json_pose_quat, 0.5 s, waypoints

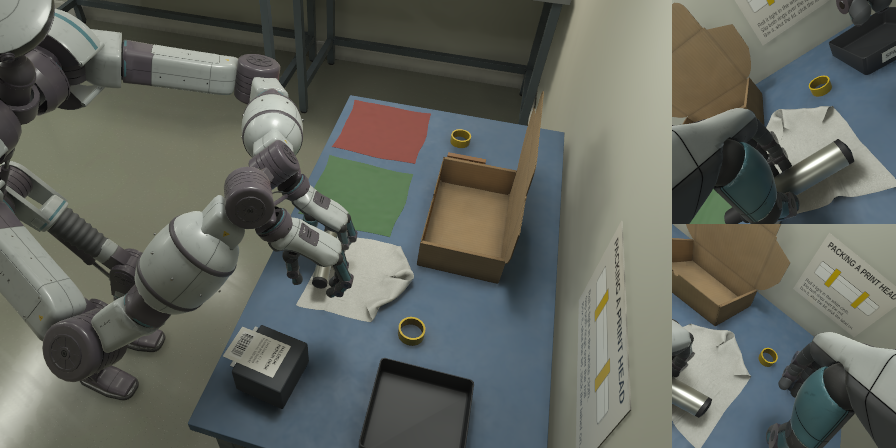R 859 -172 1042, -6 -2 -100, 99 11 -6, 50, tips 21 23 153, 30 93 154, 5 93 155. L 824 15 916, 0 -1 -100, -99 -12 0, 29, tips 21 -32 153, 30 -81 155, 6 -81 154. Base. Camera 1096 -807 1939, -20 65 -74, 96 29 0
{"right": {"position": [0.859, -0.172, 1.042], "rotation": [0.014, -0.666, -0.746, 0.026], "gripper": 0.050, "thumb": [0.021, 0.023, 0.153], "index": [0.030, 0.093, 0.154], "middle": [0.005, 0.093, 0.155]}, "left": {"position": [0.824, 0.015, 0.916], "rotation": [0.002, 0.748, -0.663, 0.003], "gripper": 0.029, "thumb": [0.021, -0.032, 0.153], "index": [0.030, -0.081, 0.155], "middle": [0.006, -0.081, 0.154]}, "base": [0.000, 0.000, 0.000]}

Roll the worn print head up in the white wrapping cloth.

{"right": {"position": [0.859, -0.171, 1.042], "rotation": [0.013, -0.666, -0.745, 0.026], "thumb": [0.022, 0.023, 0.154]}, "left": {"position": [0.831, 0.107, 0.954], "rotation": [0.004, 0.754, -0.657, 0.003], "gripper": 0.014, "thumb": [0.023, -0.054, 0.147], "index": [0.030, -0.066, 0.150], "middle": [0.006, -0.073, 0.151]}}
